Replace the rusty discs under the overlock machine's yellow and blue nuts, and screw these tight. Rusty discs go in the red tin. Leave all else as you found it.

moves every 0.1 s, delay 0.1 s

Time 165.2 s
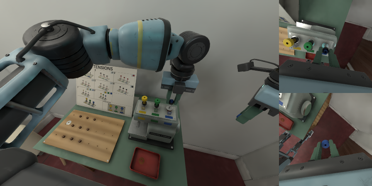C542 R585564294500600500581500558025e635533240 L535570318501600501597500477021e459515306 E513541

L474487499
L460495498
L452498498499500500500
L451499498e451498502
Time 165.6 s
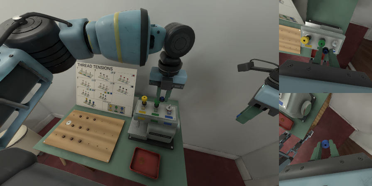C542 R585564294500600501581500558025e635533240 L522565317501600501597500477021e448512307 E513541

L451503498e451499499
L452506497e453502497
L452512497e454508496
L454519498e457512495
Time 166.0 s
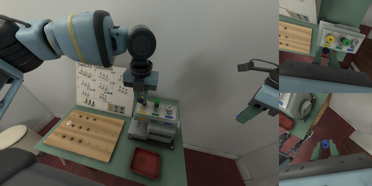C542 R585564294500600501581500558025e635533240 L501567316501600501597499477021e426512307 E513541

L459527498499500501500e460514494
L464532498
L469538498
L474541499
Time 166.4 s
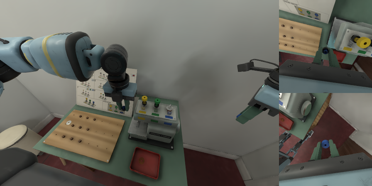C542 R585564294500600500581500558025e635533240 L483579315500600501597500477021e408519305 E513541

L476543499
L478544498e481519495
L479544498
L479543499
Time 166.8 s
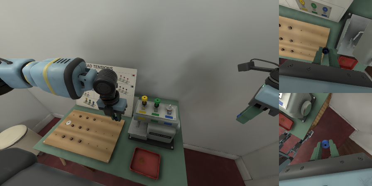C542 R585564294500600500581500558025e635533240 L473599315500600500597500477021e399528303 E513541

L480540499
L482536499
L489525499
L495516499e498504499
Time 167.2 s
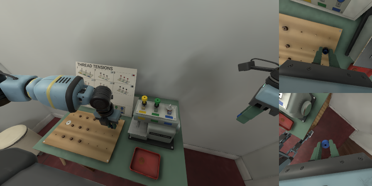C542 R585563294500600501581500558025e635533240 L465615314500600500597500477021e393537300 E513541

L498511500
L499509500
L500509500
L500508501
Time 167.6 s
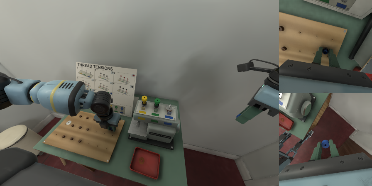C542 R585564294500600500581500558025e635533240 L464621314500600500597500477021e392540300 E513541

L500505500
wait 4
L500500500
hold
hold
hold
L500500500500500500511
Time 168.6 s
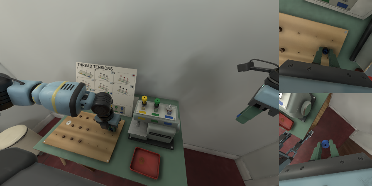C542 R585564294500600500581500558025e635533240 L464622315500600500597500477021e393541300 E513541

hold
hold
hold
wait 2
L500491500500500500503
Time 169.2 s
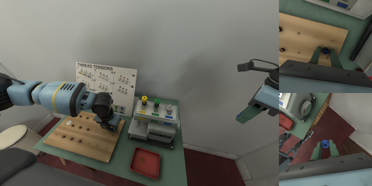C542 R585564294500600500581500558025e635533240 L464622315500600500597500477032e393541300 E513541

L501480500
L502473500
L505469500
L513463501e507480503
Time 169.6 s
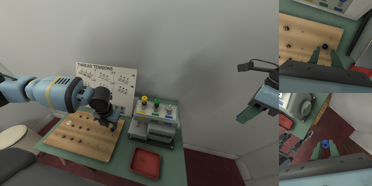C542 R585564294500600500581500558025e635533240 L464613314500600501597500477035e392538300 E513541

L521458501
L525455502500496502500
L525454501500493503500
L526454502500492503500e529473508
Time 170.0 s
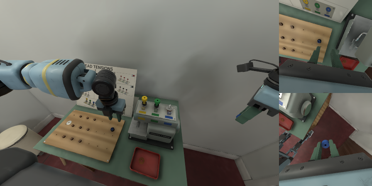C542 R585564294500600500581500558025e635534240 L473594315498600501598502481035e397529302 E513541

L528455502500491503500e531470506
L532458502500491503500
L537463502500492503500
L543470502500492503500
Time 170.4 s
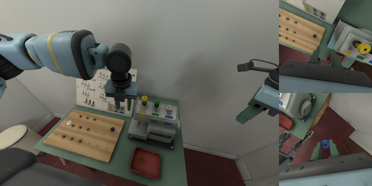C542 R585564294500600500581500558025e635533240 L485577315495600500600505492035e411517305 E513541

L547477502500491503500
L550485503500491503500e556487501
L551492503501492503500
L553497503501492503500
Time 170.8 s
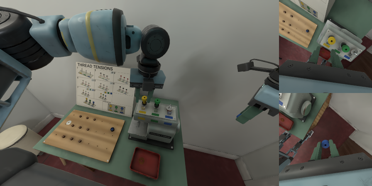C542 R585564294500600500581500558025e635533240 L508566317489599499599511507035e434510307 E513541

L552500502500492502500
L547504502
L540507503501499500500
L527513502e529509494
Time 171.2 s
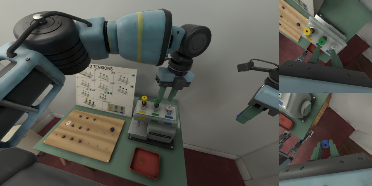C542 R585564294500600500581500558025e634533240 L529566317486599497598514516035e459512305 E513541

L514518501e515506497
L505521502
L501522501
L500521500
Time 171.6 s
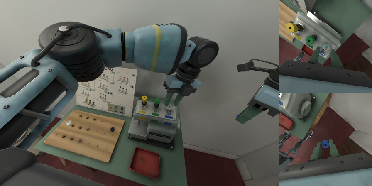C542 R585564294500600500581500558025e635533240 L535574318486599498598514516035e468515303 E513541

L500518500
L500511500
hold
hold
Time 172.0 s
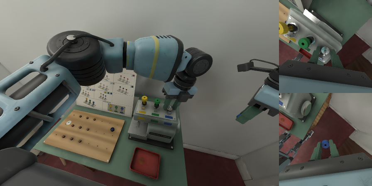C542 R585564294500600500581500558025e635534240 L536580318486599498598514516035e468519305 E513541

hold
hold
L500500500500500500487
hold
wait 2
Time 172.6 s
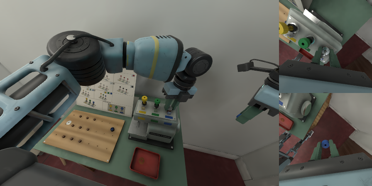C542 R585564294500600500581500558025e635533240 L536580318486599498598514516025e467519305 E513541

L500497500
L500493500
L500489500
L500488500
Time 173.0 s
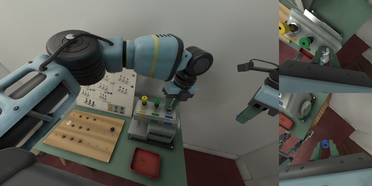C542 R585564294500600500581500558025e635533240 L536579318486599498598514516025e467519304 E513541

L500491500
hold
hold
hold
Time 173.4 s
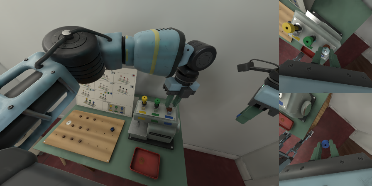C542 R585564294500600500581500558025e635533240 L536575318486599498598514516025e467517304 E513541

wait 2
L500491500
L498481500
L489479497
L477483494e476485503
